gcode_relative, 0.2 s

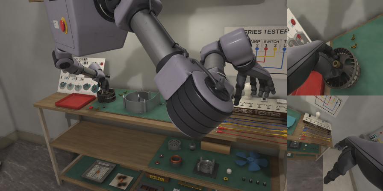R 380 -360 334, 0 0 -100, 100 0 0, 96, tips 15 -12 123, 26 105 124, 5 106 125, -16 106 122, -40 102 103. L 324 687 72, 0 0 -100, -64 -76 0, 36, tips 15 -22 124, 23 -73 125, 5 -72 125, -11 -40 66, -27 -38 59. Base. Camera -295 -772 667, 50 78 -38, 82 -56 -8

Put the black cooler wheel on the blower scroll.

T2 G91 G1 X0.0 Y0.0 Z0.0 A0.0 B0.0 C0.0 S25.0
T2 M100 (thumb) 0.0 -7.2 0.0
T2 M100 (index) -0.7 5.2 0.0
T2 M100 (middle) 0.0 7.2 -0.1
